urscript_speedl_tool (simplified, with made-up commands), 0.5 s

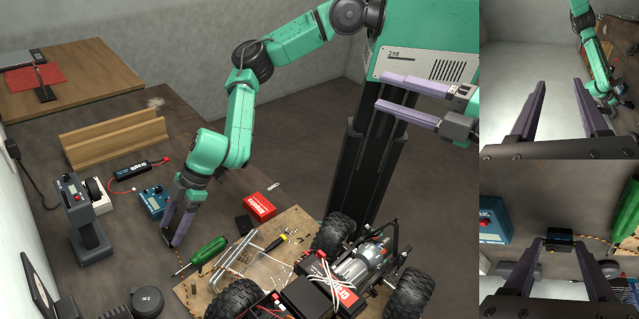R -144 665 536, -39 88 -27, 56 -1 -83, 51. L 243 284 520, -75 5 66, 14 99 8, 42. Camera 699, 2 64 77, 100 -2 0

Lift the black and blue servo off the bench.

right: speedl(in_tool([-0.064, 0.037, -0.087, -0.12, 0.00, -0.06]), a=5)
right: rq_move(124)
left: speedl(in_tool([-0.001, 0.000, 0.000, 0.00, 0.00, 0.00]), a=5)
left: rq_move(121)
